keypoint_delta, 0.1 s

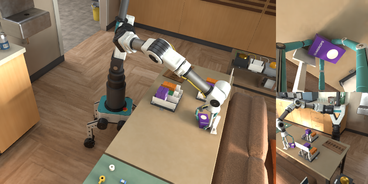R 471 960 943, 1 98 18, 8 -18 98, 63, tips 0 -37 199, 33 19 199, -33 19 199. Base. Camera 1781, 5 63 78, 100 -8 0

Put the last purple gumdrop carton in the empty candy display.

R499498500502496519499503480t500518496i476486494m524487494 B500500500
